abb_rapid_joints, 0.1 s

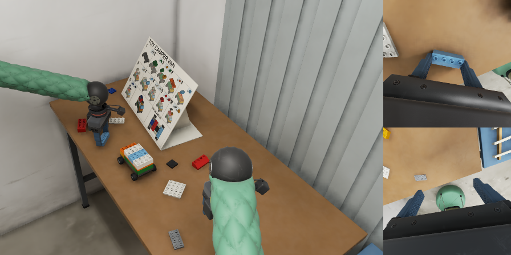R joints 63 36 -63 108 -108 106 -115, 732 -105 255, 0 0 -100, 0 -100 0, 110. L joints 22 71 -42 102 69 -76 -15, 631 582 20, 0 0 -100, -63 -78 1, 62. Torso joints 728. Base. Camera 407 -499 993, 38 66 -65, 89 -46 5
T_ROB_R: MoveAbsJ [62.9,35.7,-63.1,108.4,-108.4,105.7,-115.1], vmax, fine, tool0;
T_ROB_R: g_MoveTo 110.0;
T_ROB_L: MoveAbsJ [22.3,71.3,-41.9,101.5,68.8,-76.0,-14.8], vmax, fine, tool0;
T_ROB_L: g_MoveTo 62.4;
Set_torso [727.9];
Set_base [0.0,0.0,0.0];

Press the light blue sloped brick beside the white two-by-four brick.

T_ROB_L: MoveAbsJ [24.9,71.1,-41.6,104.0,69.5,-79.5,-18.4], vmax, fine, tool0;
T_ROB_L: g_MoveTo 52.4;
